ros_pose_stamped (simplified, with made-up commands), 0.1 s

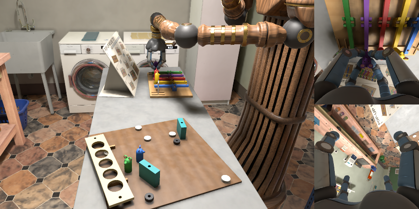R 774 -207 614, 57 3 -82, -1 100 3, 195, tips 0 -110 179, 109 0 179, 0 109 179, -109 0 179. L 522 -359 108, 0 0 -100, -58 82 0, 19, tips 0 19 177, 19 0 177, 0 -20 176, -20 0 177. Base. Camera 897 1077 611, -23 -85 -46, -97 25 3
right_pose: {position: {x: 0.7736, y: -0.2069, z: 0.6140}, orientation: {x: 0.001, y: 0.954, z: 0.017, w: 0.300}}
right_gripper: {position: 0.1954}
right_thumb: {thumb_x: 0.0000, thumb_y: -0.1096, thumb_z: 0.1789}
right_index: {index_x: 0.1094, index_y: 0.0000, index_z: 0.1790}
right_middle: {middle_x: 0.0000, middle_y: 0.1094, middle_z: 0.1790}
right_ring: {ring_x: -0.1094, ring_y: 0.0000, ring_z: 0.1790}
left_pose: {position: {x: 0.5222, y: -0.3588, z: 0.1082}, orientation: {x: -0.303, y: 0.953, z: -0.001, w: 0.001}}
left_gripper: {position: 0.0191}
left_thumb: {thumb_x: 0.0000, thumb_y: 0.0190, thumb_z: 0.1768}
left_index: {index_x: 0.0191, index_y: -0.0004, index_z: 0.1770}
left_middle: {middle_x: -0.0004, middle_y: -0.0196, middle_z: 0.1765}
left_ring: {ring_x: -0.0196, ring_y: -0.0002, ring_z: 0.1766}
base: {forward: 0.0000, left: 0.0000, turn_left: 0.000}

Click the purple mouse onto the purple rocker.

right_pose: {position: {x: 0.7734, y: -0.2068, z: 0.6141}, orientation: {x: 0.001, y: 0.954, z: 0.016, w: 0.300}}
left_pose: {position: {x: 0.5219, y: -0.3598, z: 0.0982}, orientation: {x: -0.304, y: 0.953, z: -0.001, w: 0.001}}
left_gripper: {position: 0.0042}
left_thumb: {thumb_x: 0.0000, thumb_y: -0.0043, thumb_z: 0.1614}
left_index: {index_x: -0.0169, index_y: -0.0003, index_z: 0.1500}
left_middle: {middle_x: 0.0004, middle_y: 0.0147, middle_z: 0.1521}
left_ring: {ring_x: 0.0152, ring_y: -0.0001, ring_z: 0.1513}
base: {forward: 0.0000, left: -0.0002, turn_left: 0.000}
